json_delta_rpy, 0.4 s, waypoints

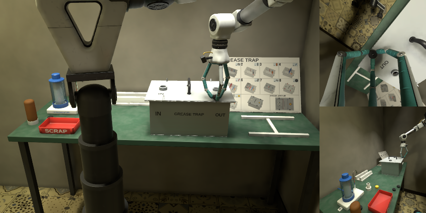R 203 -495 199, 0 0 -100, 99 -17 0, 22, tips 0 -18 199, 16 9 199, -15 8 199. Base. Camera -801 -38 610, 90 -19 -39, -22 -98 -1

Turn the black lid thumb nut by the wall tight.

{"arm": {"position": {"x": 0.0, "y": 0.3, "z": 0.7}, "grip": 0.04, "thumb": {"thumb_x": 0.0, "thumb_y": 10.2, "thumb_z": -3.0}, "index": {"index_x": -13.0, "index_y": -8.9, "index_z": -5.0}, "middle": {"middle_x": 12.1, "middle_y": -6.0, "middle_z": -4.0}}, "base": {"forward": 0.1, "left": 0.0, "turn_left": 0.0}}
